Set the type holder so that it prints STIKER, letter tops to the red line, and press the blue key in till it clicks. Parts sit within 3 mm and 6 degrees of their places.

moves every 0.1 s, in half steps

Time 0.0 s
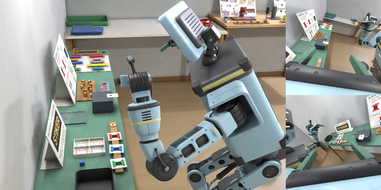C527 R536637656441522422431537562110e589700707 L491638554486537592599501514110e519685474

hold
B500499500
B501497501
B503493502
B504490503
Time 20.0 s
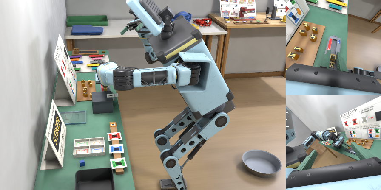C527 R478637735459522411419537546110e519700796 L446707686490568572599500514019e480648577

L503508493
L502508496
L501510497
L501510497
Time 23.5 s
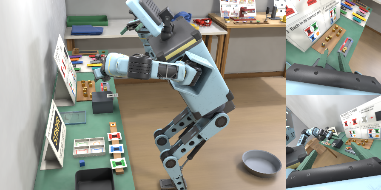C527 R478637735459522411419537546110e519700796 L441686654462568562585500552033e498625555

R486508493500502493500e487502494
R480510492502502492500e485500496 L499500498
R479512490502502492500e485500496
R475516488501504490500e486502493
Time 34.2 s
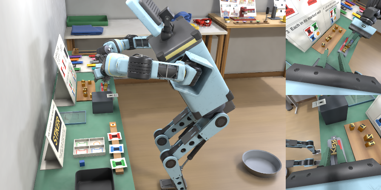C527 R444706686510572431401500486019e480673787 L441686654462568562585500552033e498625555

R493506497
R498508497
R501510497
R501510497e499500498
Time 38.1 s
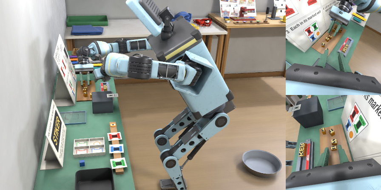C527 R413707683511571430401500484028e467674769 L441686654462568562585500552033e498625555

R503516486
R502512489
R503510493
hold
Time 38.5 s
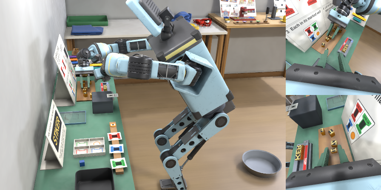C527 R414710681511571430401500485028e467675768 L441686654462568562585500552033e498625555

R500502500
R498500501500500500472
hold
hold
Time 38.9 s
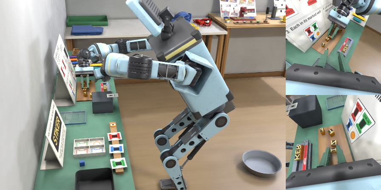C527 R414710681511571430401500485019e467675768 L441686654462568562585500552033e498625555

hold
R500496500
R500480500
R502464499
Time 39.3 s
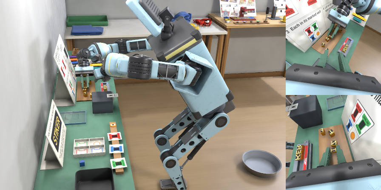C527 R414709681511571430401500485019e466674768 L441686654462568562585500552033e498625555

R506454501
R513454506
R537462516
R564478524
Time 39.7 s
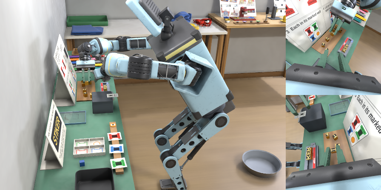C527 R418699682511571430401500485019e468671772 L441686654462568562585500552033e498625555

R579490532
R583498534500502500500
R578504530
R567510525499500498500
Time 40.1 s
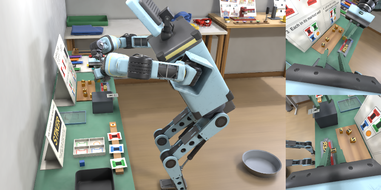C527 R435699689509571430401499486019e478670786 L441686654462568562585500552033e498625555

R546518515
R526528507e518502517
R513532501e509504506
R503528498e503506501
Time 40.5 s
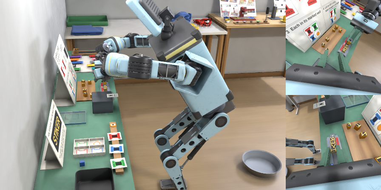C527 R442704691510570430401500486019e482671790 L441686654462568562585500552033e498625555

R501516497
hold
hold
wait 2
R499502498
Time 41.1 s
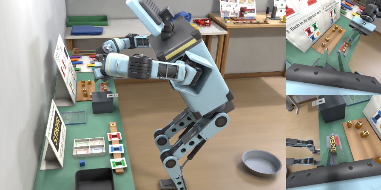C527 R442706690510570430401500486019e482671790 L441686654462568562585500552033e498625555

R499506498
R501510497
R501510497
R501510497
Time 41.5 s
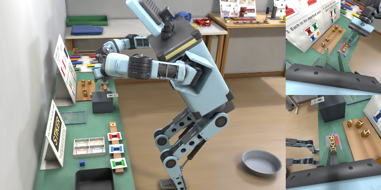C527 R442708690510571430401500486019e482672790 L441686654462568562585500552033e498625555

R501510497
R501510497
R501508497
hold
hold
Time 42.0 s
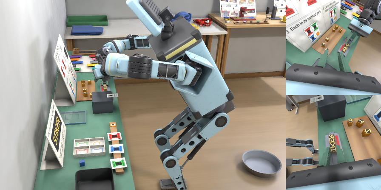C527 R442709690510570430401500486019e482673789 L441686654462568562585500552033e498625555

R500500500
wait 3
R499500498500500500515 L502498496500490500500
R500498500500500500508 L504500492500478500500
R500482507 L506500491500470500500
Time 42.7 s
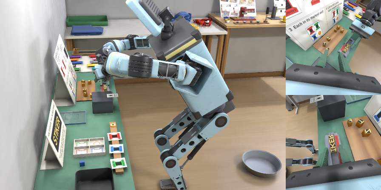C527 R442709690510571430401500486029e482673789 L442686653457568559581500559033e498623555

R499466513500502500500 L508498490500466500500
R493462504500508500500 L507498488500464500500
R489468491500514500500 L507498488500462500500
R484478479500522500500 L509498489500462500500e489500512
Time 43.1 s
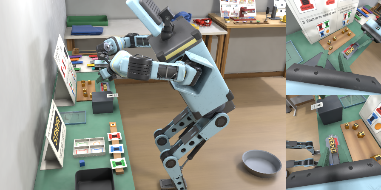C527 R441702690506571429400500492027e482670790 L443685651443569545562500578033e497626555

R477488472500530500504 L509500489500464500500e486498519
R476494471500536500500 L510500486500462500500e484496520
R476496471500536500504 L510502486500462500500e482496524
R476496471498536501500 L511500488500464500500e482494527
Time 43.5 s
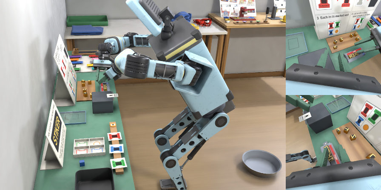C527 R436700684489571430401500516033e480669788 L445685648433568528538500592033e494625559

R476496471498536501500 L511500488500466500500e483492528
R474496472500536500500 L509500489500470500500e484492527
R476500471500536500500 L509502492500476500500e486494526
R475500473500536500500 L507502493500478500500
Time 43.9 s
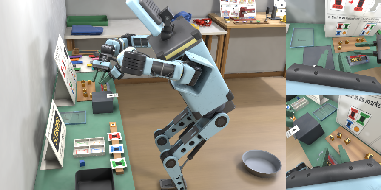C527 R430700678470570436409500542033e475669783 L448685646428568512517500599033e491624565

R475502473500536500504 L507502493500478500500
R477502472500536500500 L507502493500478500500
R478504474498536501500 L507502493500480500500
R476504475498536501497e475512455 L507502493499482498500
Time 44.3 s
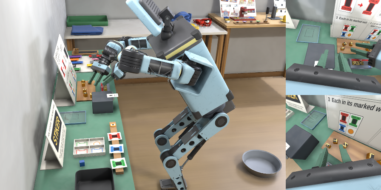C527 R425700672454570446424500565037e470673774 L449686644427568501500499600033e488623570

R476504475500534500500 L506502494499486498500
R480504477500532500500 L503500498500492500500
R484508484500526500500
R487516487500516500500
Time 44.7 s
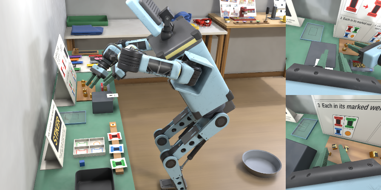C527 R420702667442570458441500581034e465676764 L450686643427569495493500600033e487623572

R488524489
R491518494
hold
hold
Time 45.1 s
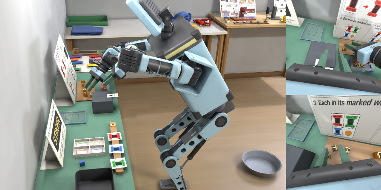C527 R418705666441570459443500582034e465678762 L450686643427569495493500600033e487623572

R496508498500500500495
R489516495500502500494
R487520492
R489520491
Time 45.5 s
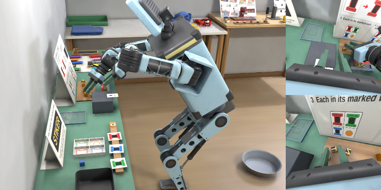C527 R416708665441570460444499583028e465679761 L450686643427569495494500600033e487623572

R488518493
R490514492
R494508494
R499504498
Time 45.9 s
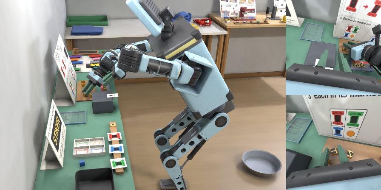C527 R415711663441570460444499583028e465681759 L450686643427569495494500600033e487623572

hold
hold
R500500500500500500472
hold
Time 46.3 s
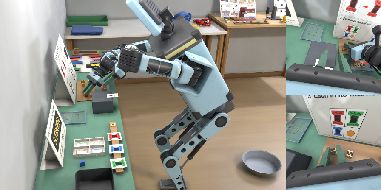C527 R415711663441570460444499583019e465681759 L450686643427569495494500600033e487623572

hold
hold
R500496500
R500480500
R500458500e491472504
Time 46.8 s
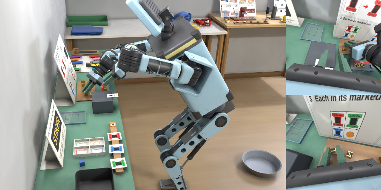C527 R415708663441570460443500583019e464680759 L450686643427569495494500600033e487623572

R502448503500498500500 L501500497500492500500
R504452507500496500500 L501500497500484500500
R511466517500484500500 L501500497500476500500e488494529
R520480523500472500500 L501500494500472500500
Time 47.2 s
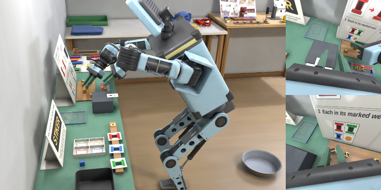C527 R417699666444570455437499577019e464674762 L450686643429569486480500598033e485623576

R524488529500466500500 L502500496500474500500
R528494532500464500500 L502500496500476500500
R529496533500464500500 L502500496500482500500
R530496535500464500500 L502500499500488500500
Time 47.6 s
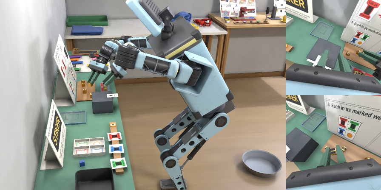C527 R423698673458570442418499558019e469671774 L450686642432569475465500594033e483623582

R530498535500464500500
R530498535500464500500
R529500533500464500500
R530502535500462500500
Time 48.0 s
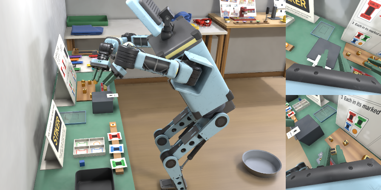C527 R430697680476570433406499534019e476668784 L450686642432569474464499593033e483623583

R529504536502462499500
R529504536502464499500
R532506537500464500500
R532506537500464500500
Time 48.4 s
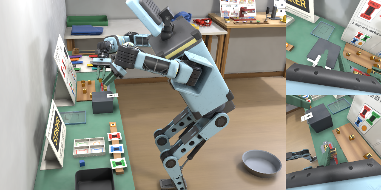C527 R437698688495570429400500507019e481668790 L450686642432569474464499593033e483623583

R528506534500466500500e514496514
R524508529500470500500e508494509
R516516521500478500500
R512524511500488500500
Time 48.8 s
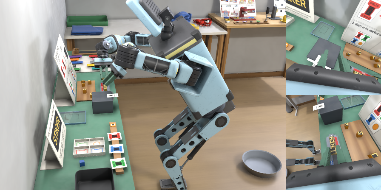C527 R441701694509570429401500487019e483668792 L450686642432569474464500593033e483623583

R507530503
R502530499500498500500
R501518497
hold
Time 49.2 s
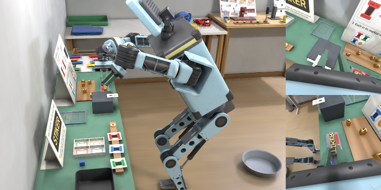C527 R442706694510570429401500486019e484670792 L450686642432569474464500593033e483623583

hold
R499500498
R498502497
R499504496
R501508497
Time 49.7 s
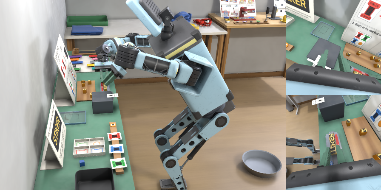C527 R442706693510570429401500486019e484670792 L450686642432569474464500593033e483623583

R502510499
R501510497
R501510497
R501510497
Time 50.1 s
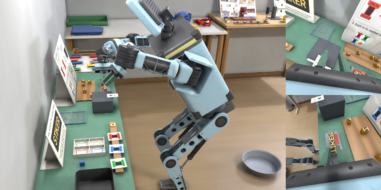C527 R442709693510570429401500486019e484671791 L450686642432569474464500593033e483623583

R501510497
hold
hold
R500500500 L499502498
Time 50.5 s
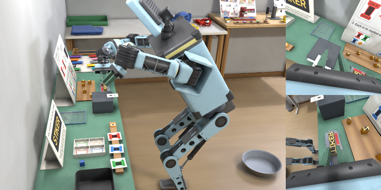C527 R442709693510570429401500486019e484672791 L450686642432569474464500593033e483623583

hold
hold
hold
R499500498500500500514
R499500498500500500508
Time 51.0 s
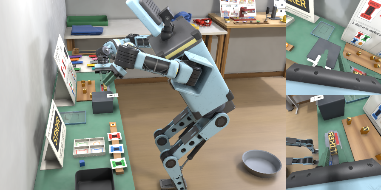C527 R442709692510570429401500486029e484671791 L450686642432569474464500593033e483623583

hold
R501490504
R499474513
R491464516500504500500
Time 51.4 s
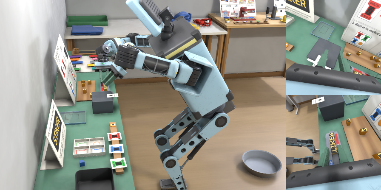C527 R441705694510570429401500486027e484670792 L450686642432569474464500593033e483623583

R483466514500510500504
R468474517500518500500
R451482523500526500506
R442490529500532500500
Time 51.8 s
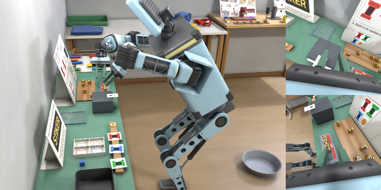C527 R433700699498570428400500502034e485668794 L450686642432569474464499593033e483623583

R441496530502534499500
R440498528500536500500
R441502530500534500500
R440504533500534500500
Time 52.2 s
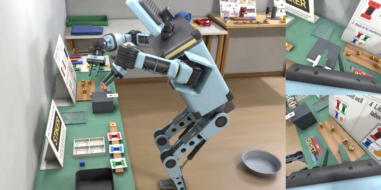C527 R420700706480570431404500528034e487667795 L450686642432569474464500593033e483623583

R439506531500534500500
R446508527501532502500
R454510521501528502500e497492499
R467514512500520500500
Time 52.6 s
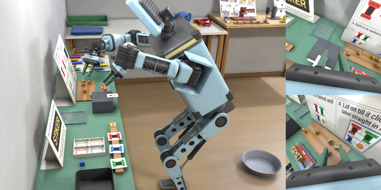C527 R409702711465570438413500549034e486666795 L450686642432569474464500593033e483623583

R482522502
R491522497
hold
hold
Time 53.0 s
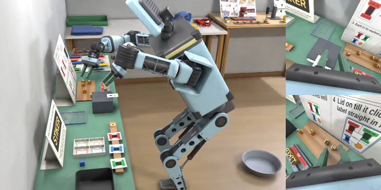C527 R407705711464570438414500550034e485667794 L450686642432569474464500593033e483623583

hold
hold
R498506494500500500494
R494514487
R493516486
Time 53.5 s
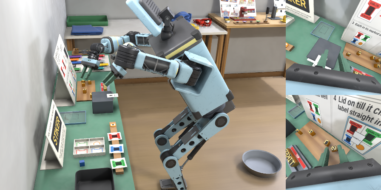C527 R406707709464570438414500550028e484668793 L450686642432569474464500593033e483623583

R492516488
R493514490
R495512489
R496508493
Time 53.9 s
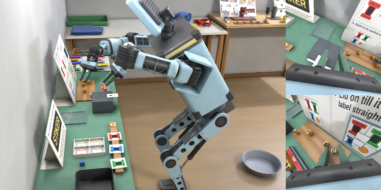C527 R405710707464570438414500550028e482669791 L450686642432569474464500593033e483623583

R499504498
hold
R500500500500500500472
hold
